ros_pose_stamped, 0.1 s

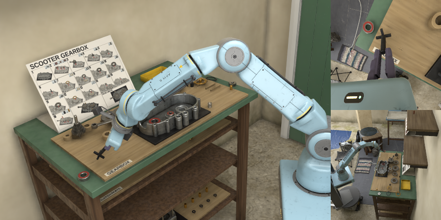R 750 104 109, 58 -4 -81, 7 -99 9, 10. Camera 289 1115 847, 21 -84 -50, -98 -20 -8
pose: {position: {x: 0.7500, y: 0.1043, z: 0.1092}, orientation: {x: 0.951, y: 0.045, z: 0.304, w: 0.033}}
gripper: {position: 0.0104}

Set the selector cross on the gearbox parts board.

pose: {position: {x: 0.7402, y: 0.0887, z: 0.1100}, orientation: {x: 0.967, y: 0.066, z: 0.242, w: 0.033}}
gripper: {position: 0.0003}
